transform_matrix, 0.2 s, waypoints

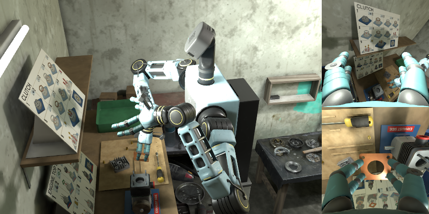R 330 -92 203, 25 11 -96, 9 99 13, 51, tips 19 -33 131, 19 34 131, -19 34 131, -19 -33 131. L 384 202 640, 74 -59 -32, -54 -81 23, 112, tips 19 66 131, 19 -66 131, -19 -66 131, -19 66 131. Base. Camera 399 1167 1305, -11 -83 -55, -99 16 -3
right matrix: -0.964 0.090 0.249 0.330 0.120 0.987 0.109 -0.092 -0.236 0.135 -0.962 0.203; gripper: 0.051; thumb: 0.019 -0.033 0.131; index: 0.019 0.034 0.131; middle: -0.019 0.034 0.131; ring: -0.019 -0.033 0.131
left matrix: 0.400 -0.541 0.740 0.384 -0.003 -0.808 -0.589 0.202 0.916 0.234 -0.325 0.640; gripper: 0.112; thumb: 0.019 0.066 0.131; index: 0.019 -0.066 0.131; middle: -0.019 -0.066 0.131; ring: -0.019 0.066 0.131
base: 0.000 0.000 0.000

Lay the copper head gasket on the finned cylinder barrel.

right matrix: -0.986 0.102 0.133 0.343 0.110 0.992 0.054 -0.022 -0.127 0.068 -0.990 0.244; gripper: 0.036; thumb: 0.019 -0.020 0.129; index: 0.019 0.016 0.127; middle: -0.019 0.016 0.127; ring: -0.019 -0.014 0.127
left matrix: 0.399 -0.542 0.740 0.385 -0.003 -0.807 -0.590 0.203 0.917 0.233 -0.324 0.640
